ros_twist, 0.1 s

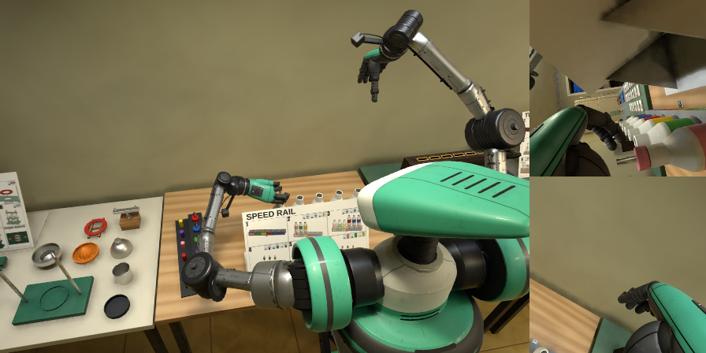R 497 -57 606, 0 0 -100, 100 -9 0, 96, tips 15 -12 123, 21 106 124, 4 106 125, -13 107 122, -28 104 102. L 512 193 207, 53 -66 -53, 72 68 -13, 40, tips 15 -19 124, 24 -75 125, 7 -74 125, -10 -42 59, -22 -41 53. Base. Camera -334 378 1049, 74 -12 -66, -16 -99 0

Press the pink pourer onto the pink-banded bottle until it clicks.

right_twist: {linear: {x: 0.000, y: 0.000, z: 0.000}, angular: {x: 0.00, y: 0.00, z: 0.00}}
right_gripper: {position: 0.096}
right_thumb: {thumb_x: 0.000, thumb_y: 0.000, thumb_z: 0.000}
right_index: {index_x: 0.000, index_y: 0.000, index_z: 0.000}
right_middle: {middle_x: 0.000, middle_y: 0.000, middle_z: 0.000}
right_ring: {ring_x: 0.000, ring_y: 0.000, ring_z: 0.000}
right_little: {little_x: 0.000, little_y: 0.000, little_z: 0.000}
left_twist: {linear: {x: 0.000, y: -0.010, z: 0.029}, angular: {x: 0.42, y: 0.42, z: -0.01}}
left_gripper: {position: 0.044}
left_thumb: {thumb_x: 0.000, thumb_y: 0.000, thumb_z: 0.000}
left_index: {index_x: 0.000, index_y: 0.000, index_z: 0.000}
left_middle: {middle_x: 0.000, middle_y: 0.000, middle_z: 0.000}
left_ring: {ring_x: 0.000, ring_y: -0.001, ring_z: -0.010}
left_little: {little_x: 0.000, little_y: 0.000, little_z: 0.000}
cmd_vel: {linear: {x: 0.000, y: 0.000}, angular: {z: 0.00}}
